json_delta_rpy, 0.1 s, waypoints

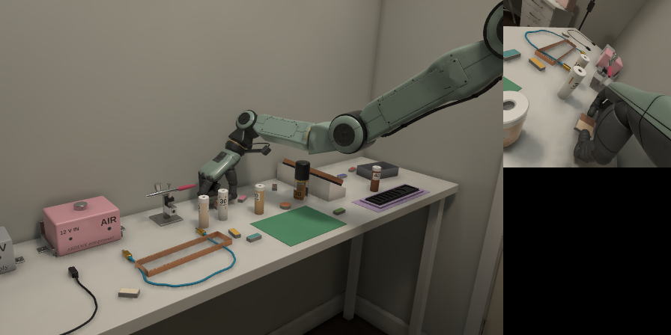R 761 72 788, 1 2 -100, 31 95 2, 18, tips 23 29 129, 23 81 130, 8 53 87, -13 48 77. Base. Camera 14 966 1280, 55 -78 -31, -81 -58 3

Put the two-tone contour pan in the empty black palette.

{"arm": {"position": {"x": -4.1, "y": -2.9, "z": 15.0}, "rotation": {"roll": 0.5, "pitch": -0.7, "yaw": -0.3}, "grip": 0.03, "thumb": {"thumb_x": -0.7, "thumb_y": 4.4, "thumb_z": -0.9}, "index": {"index_x": -0.2, "index_y": -5.4, "index_z": -1.0}, "middle": {"middle_x": 0.0, "middle_y": 0.0, "middle_z": -4.0}, "ring": {"ring_x": 0.0, "ring_y": 0.0, "ring_z": -4.0}}, "base": {"forward": 0.3, "left": 0.0, "turn_left": 0.0}}
